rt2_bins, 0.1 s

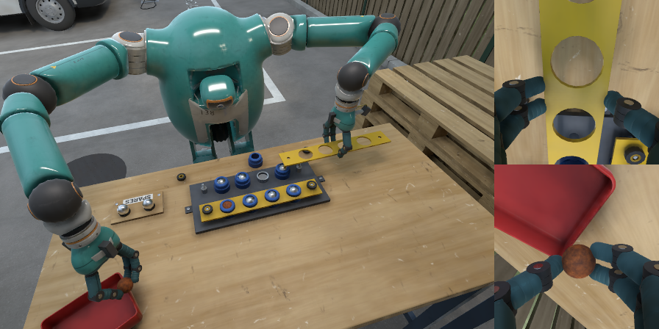R 637 -301 935, 25 13 -96, -85 51 -15, 22, tips 0 -20 144, 12 20 146, -12 19 146. L 367 320 937, -2 1 -100, 100 0 -2, 52, tips 0 34 145, 12 -35 146, -12 -35 146. Base. Camera 924 -73 1493, -70 14 -70, 24 97 -5

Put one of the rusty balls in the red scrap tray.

0 138 114 128 138 129 94 241 128 128 128 128 128 128 128 128 128 128 128 128 128 128 128 181 128 128 128 128 128 128 128 128 128 128 128 128
